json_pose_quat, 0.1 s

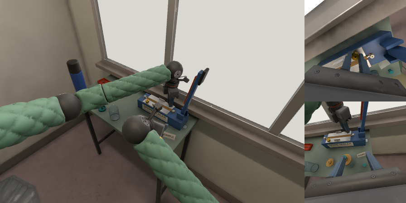R 656 -17 879, 78 -10 -62, -13 -99 0, 62. L 893 -8 799, 0 0 -100, -85 -52 0, 21. Camera 198 -157 1408, 71 26 -65, 36 -93 1
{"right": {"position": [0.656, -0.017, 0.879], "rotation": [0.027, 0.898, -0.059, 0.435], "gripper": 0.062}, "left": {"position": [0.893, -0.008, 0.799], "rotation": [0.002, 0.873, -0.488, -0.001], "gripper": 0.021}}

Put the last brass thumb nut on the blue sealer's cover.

{"left": {"position": [0.893, -0.007, 0.798], "rotation": [0.001, 0.873, -0.488, 0.000], "gripper": 0.000}}
